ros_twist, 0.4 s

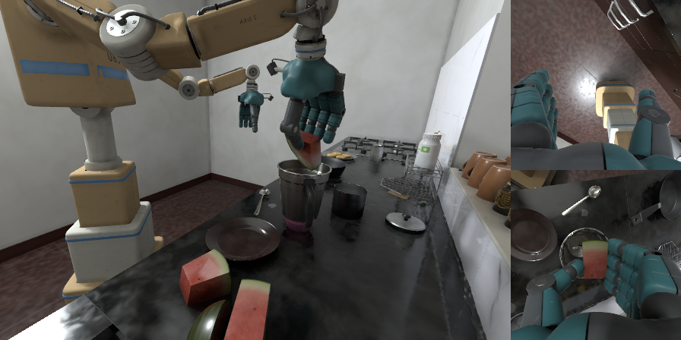R 652 -457 1114, 20 31 -93, 82 47 33, 38, tips 0 -35 180, 43 29 184, 14 29 184, -14 29 184, -43 29 184. L 653 241 1051, 0 0 -100, 0 -100 0, 156, tips 0 97 180, 43 -93 183, 14 -93 183, -14 -93 183, -43 -93 183. Camera 402 -983 1201, 21 93 -31, 98 -21 3

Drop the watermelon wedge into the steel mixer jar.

right_twist: {linear: {x: 0.001, y: 0.004, z: -0.123}, angular: {x: 0.00, y: 0.00, z: 0.00}}
right_gripper: {position: 0.024}
right_thumb: {thumb_x: 0.000, thumb_y: 0.000, thumb_z: 0.000}
right_index: {index_x: 0.000, index_y: 0.000, index_z: 0.000}
right_middle: {middle_x: 0.000, middle_y: 0.000, middle_z: 0.000}
right_ring: {ring_x: 0.000, ring_y: 0.000, ring_z: 0.000}
right_little: {little_x: 0.000, little_y: 0.000, little_z: 0.000}
left_twist: {linear: {x: 0.000, y: 0.000, z: 0.000}, angular: {x: 0.00, y: 0.00, z: 0.00}}
left_gripper: {position: 0.156}
left_thumb: {thumb_x: 0.000, thumb_y: 0.000, thumb_z: 0.000}
left_index: {index_x: 0.000, index_y: 0.000, index_z: 0.000}
left_middle: {middle_x: 0.000, middle_y: 0.000, middle_z: 0.000}
left_ring: {ring_x: 0.000, ring_y: 0.000, ring_z: 0.000}
left_little: {little_x: 0.000, little_y: 0.000, little_z: 0.000}
